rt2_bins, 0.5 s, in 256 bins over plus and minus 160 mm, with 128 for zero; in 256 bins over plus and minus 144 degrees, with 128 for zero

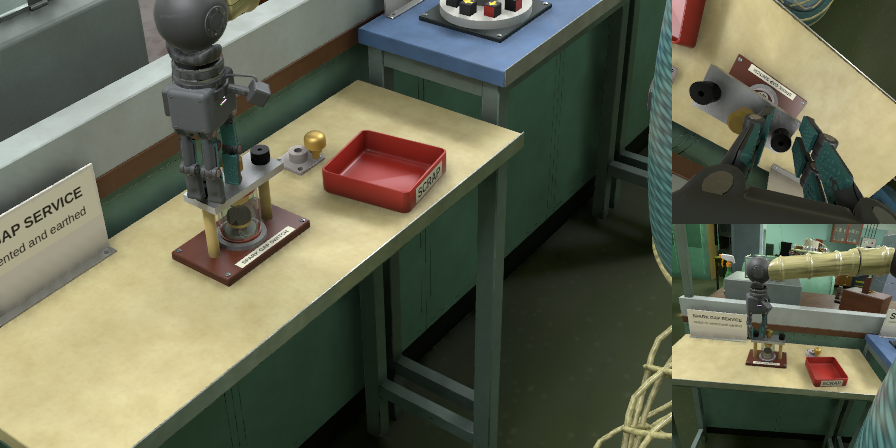R 717 157 139, 0 0 -100, -7 100 0, 35. Base. Camera 11 1174 918, 38 -72 -58, -90 -43 -6

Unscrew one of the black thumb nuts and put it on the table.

0 133 138 127 128 128 79 186 128 128 128
